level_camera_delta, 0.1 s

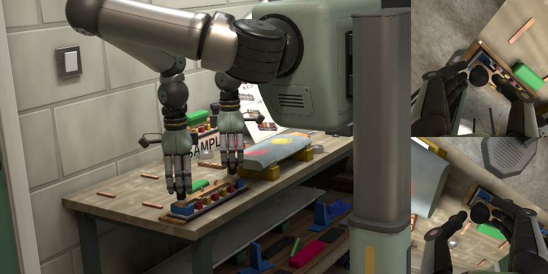R 45 488 1642, -1 100 0, -2 0 -100, 46, tips 0 -33 145, 23 30 146, 0 31 147, -23 30 147. L -96 488 1458, 0 100 1, 0 -1 100, 46, tips 0 33 145, 23 -30 147, 0 -31 147, -23 -30 147. Base. Camera 585, -2 25 97, 100 6 0

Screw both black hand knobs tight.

R500500500500443501499i500500500r500500500 L500500500499443499499t500500500i500499500m500500500r500500500 B500500500
